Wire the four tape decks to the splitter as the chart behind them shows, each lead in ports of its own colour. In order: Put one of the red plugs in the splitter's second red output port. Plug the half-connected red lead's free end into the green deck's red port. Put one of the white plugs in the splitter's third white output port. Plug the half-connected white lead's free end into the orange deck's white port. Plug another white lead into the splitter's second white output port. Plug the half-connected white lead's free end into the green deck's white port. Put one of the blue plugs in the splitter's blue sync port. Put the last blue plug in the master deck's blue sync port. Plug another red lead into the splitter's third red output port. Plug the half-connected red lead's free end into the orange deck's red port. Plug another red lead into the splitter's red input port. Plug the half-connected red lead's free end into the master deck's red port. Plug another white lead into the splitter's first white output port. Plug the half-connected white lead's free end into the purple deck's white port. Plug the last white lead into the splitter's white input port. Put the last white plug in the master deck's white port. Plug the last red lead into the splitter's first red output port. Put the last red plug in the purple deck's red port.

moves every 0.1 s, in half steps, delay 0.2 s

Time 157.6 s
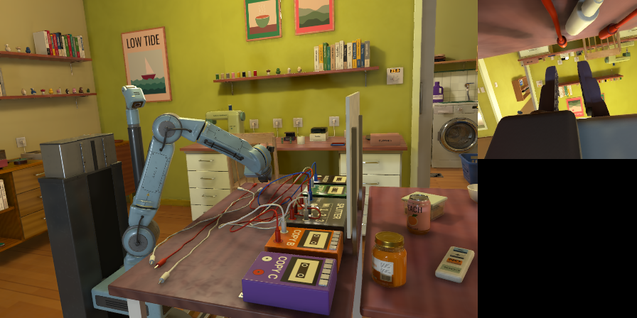C511 R527594598524557579404500529023e442532552

R505528514
R500518506500500500483
R498510502
R496502502
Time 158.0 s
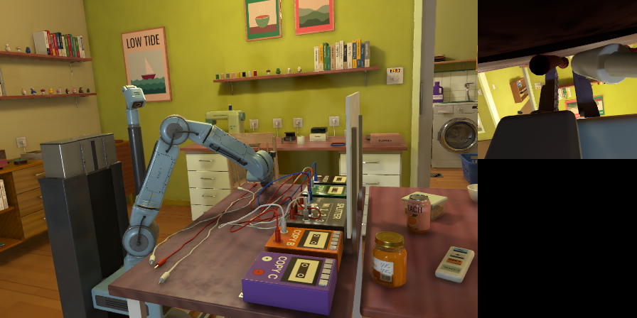C511 R529600604523557579404500527017e446534553

hold
hold
hold
R502484500
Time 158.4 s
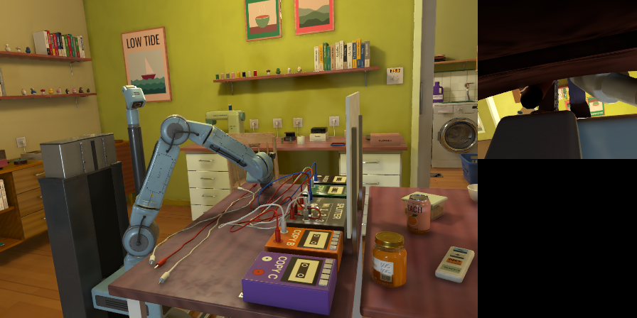C511 R529601604523557579404500528011e446534553

R504466500496496500500
R506454498486490495500
R508454498475484491500
R512454493469482490500
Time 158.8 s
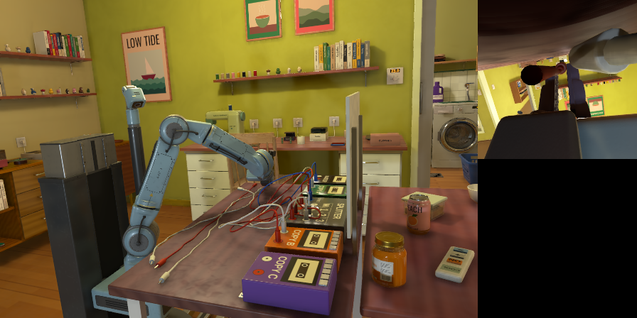C511 R529599605523557579404500527011e445534553

R516454491467482490500
R517456487467482490500
R519460485467480490500
R521464483467480490500
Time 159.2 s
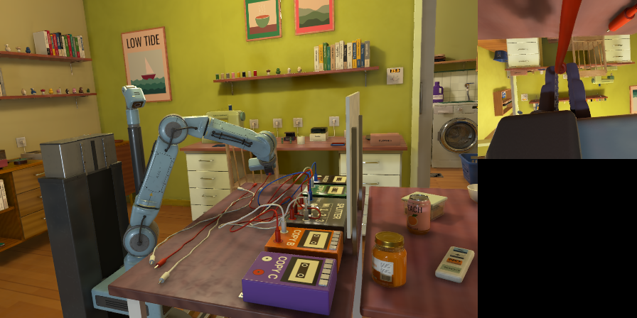C511 R531588603517572567402512513011e444534555

R525468481469482490500
R529472478469482490500
R535478480467480490500
R537482480467480490500
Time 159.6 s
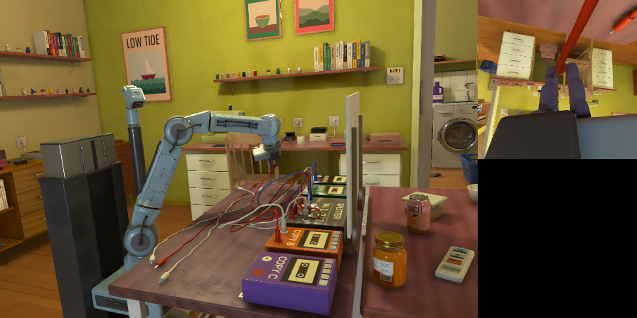C511 R536579599515585550402520495011e449536558

R539486480467482490500
R539490480467482490500
R541494480467480490500
R541496480469480490500
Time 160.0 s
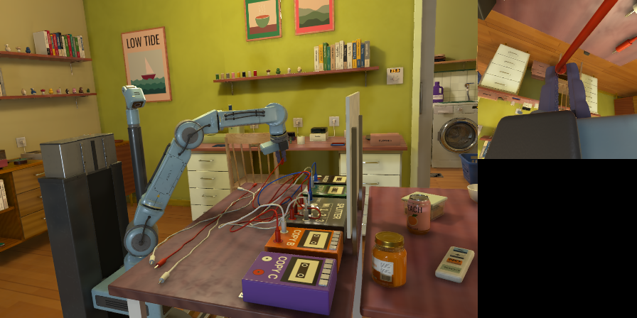C511 R543575595516594531406524476011e457540561

R543496480469480490500
R543496480467482490500
R543498482467482488500
R541500484469480488500
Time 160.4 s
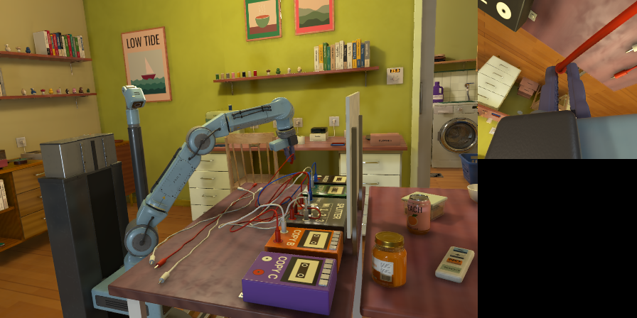C511 R551574591519597513412523459011e467547566

R541500480469480490500
R543500480467482490500
R543500482467482490500
R543504482467480490500
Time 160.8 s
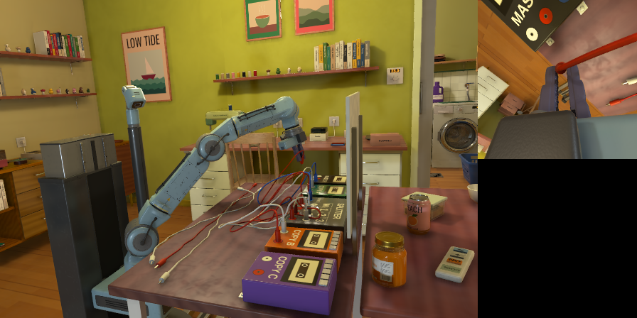C511 R561573586528596491422517440011e474555571

R541510480467482490500
R531522484471484490500
R520536491477486491500
R510536495488490495500
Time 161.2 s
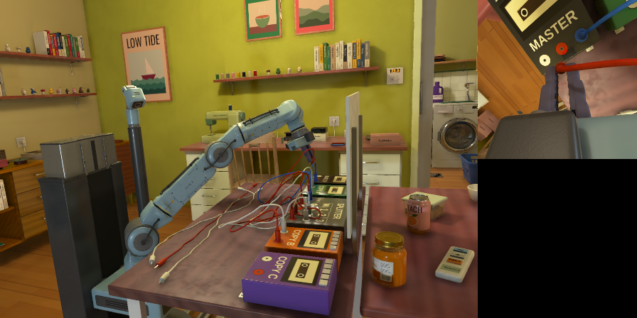C511 R570574582537589472432506427011e480562575

R502530500
R498518500
hold
hold
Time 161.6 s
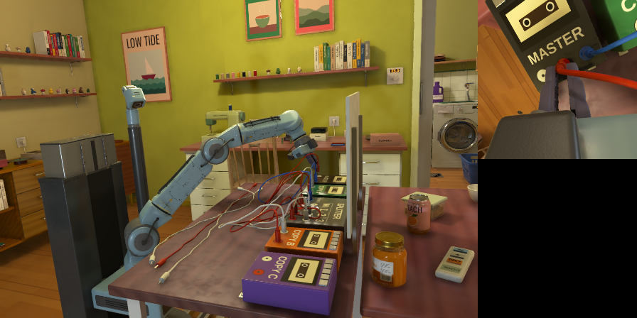C511 R573581580543584466437500422011e476558575

hold
R500506502
R500512502
R500514502
R500514500
